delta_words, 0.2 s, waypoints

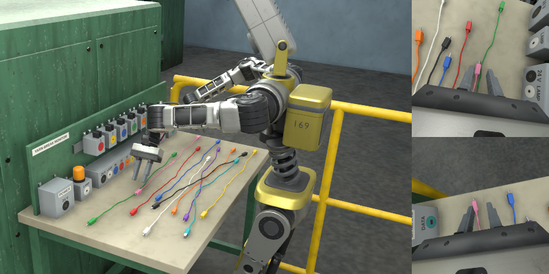R 17 744 1889, 23 81 54, 93 -1 -37, 29. L -200 752 1386, -21 81 -55, -93 0 36, 29. Base. Camera 809, 2 38 92, 100 -6 0

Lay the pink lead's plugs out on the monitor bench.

R left 14 down 8 away 10 ccw 1 tipleft 1 L right 0 tipaway 0
